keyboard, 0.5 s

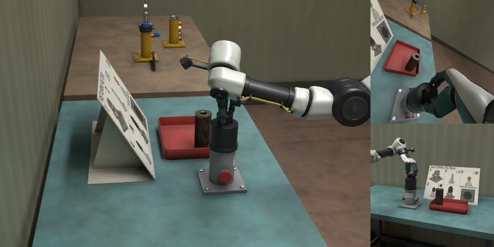R 118 572 1253, 0 100 0, 32 0 95, 39, tips 13 19 124, 24 74 125, 6 73 125, -10 42 56, -22 42 51. Base. Camera 783, 1 43 90, 100 -2 0

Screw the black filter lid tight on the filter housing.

> f1 q27 z18 thumb 0 -12 1 index 0 10 1 middle 0 11 1 ring 0 -2 5 little 0 -1 4
